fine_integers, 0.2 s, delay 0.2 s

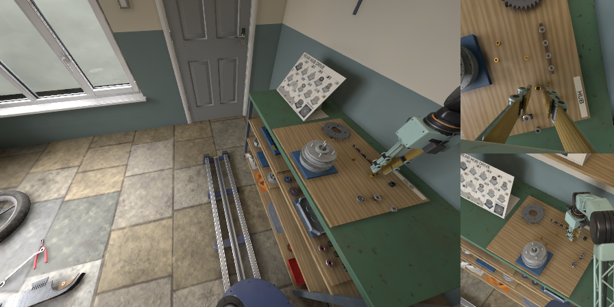R 794 186 83, -2 1 -100, 69 -72 -2, 34. Camera 25 272 647, 38 52 -77, 81 -59 0
79440,18635,8266,-28987,-11660,224,3406

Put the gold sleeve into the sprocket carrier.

79670,18437,6515,-29161,-11733,27,3405
